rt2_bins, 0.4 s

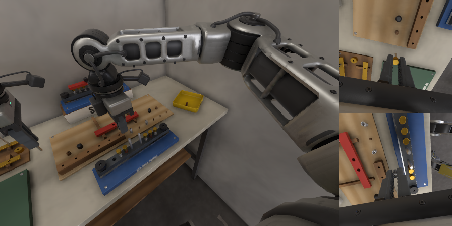R 410 3 100, 0 0 -100, -94 -33 0, 9. L 434 222 109, 0 0 -100, -94 -33 0, 11. Base. Camera 118 -30 386, 70 -27 -67, -36 -93 0

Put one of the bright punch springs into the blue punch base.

0 93 158 120 128 128 128 255 128 128 128 128 128 128 255 128 128 128
